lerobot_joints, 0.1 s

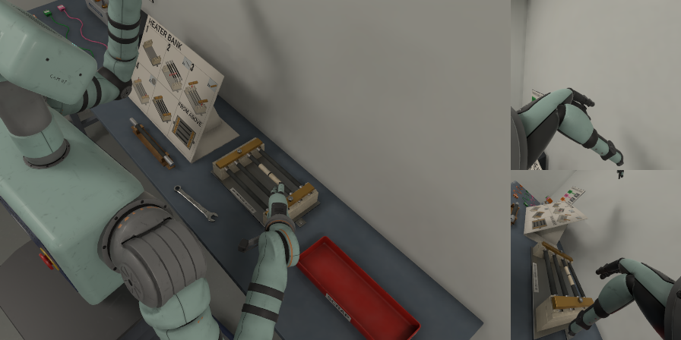R joints -13 29 -12 129 57 -48 -6, 361 -165 143, 40 30 -87, 69 52 50, 81, tips 13 -10 103, 18 89 104, 3 90 105. L joints 53 25 4 122 37 -118 111, 538 255 553, 83 -29 -47, -50 -77 -40, 60, tips 13 11 103, 13 -88 104, 5 -36 64. Torso joints 393. Base. Camera -108 -540 1011, 46 44 -77, 68 -74 -1
{"right_j1.pos": -12.7, "right_j2.pos": 29.5, "right_j3.pos": -12.0, "right_j4.pos": 129.0, "right_j5.pos": 56.8, "right_j6.pos": -48.1, "right_j7.pos": -6.0, "right_grip.pos": 100, "right_thumb_x.pos": 12.7, "right_thumb_y.pos": -10.5, "right_thumb_z.pos": 103.3, "right_index_x.pos": 17.8, "right_index_y.pos": 89.1, "right_index_z.pos": 104.2, "right_middle_x.pos": 3.4, "right_middle_y.pos": 89.7, "right_middle_z.pos": 105.2, "left_j1.pos": 52.6, "left_j2.pos": 24.6, "left_j3.pos": 3.5, "left_j4.pos": 122.4, "left_j5.pos": 37.5, "left_j6.pos": -117.9, "left_j7.pos": 111.4, "left_grip.pos": 74, "left_thumb_x.pos": 12.8, "left_thumb_y.pos": 10.5, "left_thumb_z.pos": 103.2, "left_index_x.pos": 13.0, "left_index_y.pos": -87.7, "left_index_z.pos": 104.3, "left_middle_x.pos": 4.8, "left_middle_y.pos": -36.4, "left_middle_z.pos": 63.9, "t1.pos": 393.0, "forward.pos": 0.0, "left.pos": 0.0, "turn_left.pos": 0.0}

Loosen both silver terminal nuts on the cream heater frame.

{"right_j1.pos": -12.7, "right_j2.pos": 29.5, "right_j3.pos": -12.0, "right_j4.pos": 129.0, "right_j5.pos": 56.8, "right_j6.pos": -48.1, "right_j7.pos": -6.0, "right_grip.pos": 100, "right_thumb_x.pos": 12.6, "right_thumb_y.pos": -10.3, "right_thumb_z.pos": 103.3, "right_index_x.pos": 15.8, "right_index_y.pos": 89.1, "right_index_z.pos": 104.2, "right_middle_x.pos": 3.4, "right_middle_y.pos": 71.2, "right_middle_z.pos": 102.2, "left_j1.pos": 52.6, "left_j2.pos": 24.6, "left_j3.pos": 3.6, "left_j4.pos": 122.4, "left_j5.pos": 37.5, "left_j6.pos": -118.0, "left_j7.pos": 111.4, "left_grip.pos": 75, "left_thumb_x.pos": 12.7, "left_thumb_y.pos": 10.3, "left_thumb_z.pos": 103.3, "left_index_x.pos": 13.2, "left_index_y.pos": -89.1, "left_index_z.pos": 104.2, "left_middle_x.pos": 4.9, "left_middle_y.pos": -36.1, "left_middle_z.pos": 62.3, "t1.pos": 392.9, "forward.pos": 0.2, "left.pos": -0.1, "turn_left.pos": 0.0}
